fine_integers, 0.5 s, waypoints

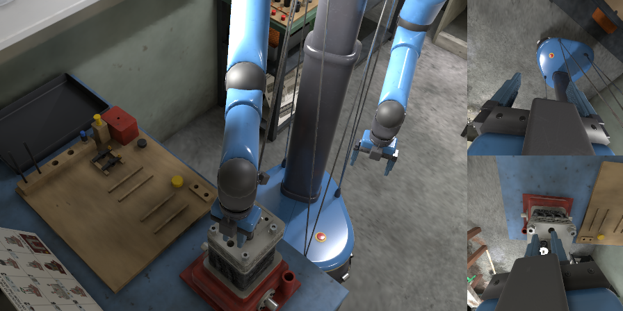R 653 -44 1099, 0 0 -100, -11 -99 0, 24. L 160 216 891, 0 0 -100, 0 -100 0, 94. Base. Camera 1153 123 2040, -59 -21 -78, -35 93 2
65339,-4356,109874,31322,-1797,-19,2437,16038,21648,89144,31391,-26,33,9400,0,0,0

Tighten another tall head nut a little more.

66404,-1611,109344,30595,6865,-60,2437,16027,21635,89150,31402,-27,42,9400,-13,-2,0
